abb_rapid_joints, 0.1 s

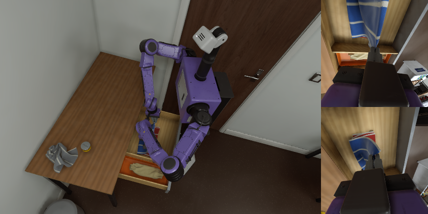R joints 115 -6 46 114 113 39 1, 260 35 179, -24 6 -97, -94 25 25, 7. L joints 89 59 61 128 -71 -89 -10, 305 211 179, -25 6 -97, -93 25 25, 3. Torso joints 843. Base. Camera 428 724 1365, -15 -56 -82, -99 6 14
T_ROB_R: MoveAbsJ [114.9,-6.4,45.7,114.0,113.4,39.0,1.2], vmax, fine, tool0;
T_ROB_R: g_MoveTo 7.1;
T_ROB_L: MoveAbsJ [89.2,59.0,60.8,128.0,-70.5,-89.4,-9.8], vmax, fine, tool0;
T_ROB_L: g_MoveTo 2.6;
Set_torso [842.6];
Set_base [0.0,0.0,0.0];

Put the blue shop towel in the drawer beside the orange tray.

T_ROB_R: MoveAbsJ [112.6,-9.9,44.5,113.6,112.0,35.4,5.8], vmax, fine, tool0;
T_ROB_R: g_MoveTo 4.1;
T_ROB_L: MoveAbsJ [86.5,59.9,58.8,129.2,-75.6,-87.3,-9.1], vmax, fine, tool0;
T_ROB_L: g_MoveTo 4.4;
